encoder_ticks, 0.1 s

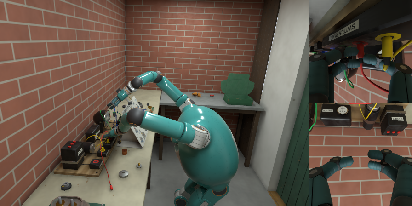R joints 148 49 -92 96 81 -73 -14, 592 -1 329, 74 7 -67, -11 99 -2, 26, tips 0 -22 130, 12 21 131, -12 21 131. L joints 131 39 -119 95 -153 20 -169, 627 -84 71, 59 -57 -58, 70 72 1, 5, tips 0 13 128, 12 -12 131, -12 -5 128. Torso joints 417. Base. Camera 232 1186 752, 6 -95 -31, -100 -7 4
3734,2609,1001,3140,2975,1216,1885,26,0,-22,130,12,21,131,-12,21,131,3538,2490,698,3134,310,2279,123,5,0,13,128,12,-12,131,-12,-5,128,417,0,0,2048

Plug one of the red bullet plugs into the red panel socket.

3732,2609,1001,3137,2975,1217,1881,25,0,-22,130,12,20,131,-12,22,130,3512,2482,706,3123,295,2281,125,0,0,0,120,12,2,123,-12,3,124,417,0,0,2048
